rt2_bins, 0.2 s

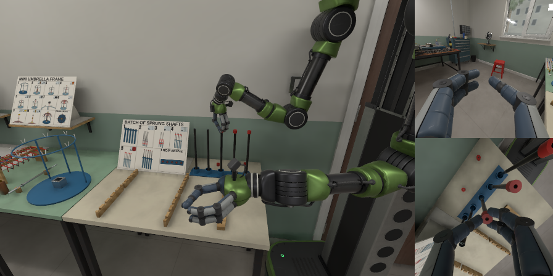R 507 -286 994, -11 1 -99, -58 81 7, 5, tips 0 -9 142, 12 15 146, -12 11 146. L 604 331 1045, 87 49 -8, 49 -87 -3, 16, tips 0 17 146, 12 -16 147, -12 -16 146. Base. Camera 562 679 1364, 1 -92 -40, -100 -1 -2

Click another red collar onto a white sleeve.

0 128 128 128 128 128 128 255 128 110 139 128 147 137 128 145 137 128 128 128 128 128 128 222 128 128 128 128 128 128 128 128 128 128 128 128
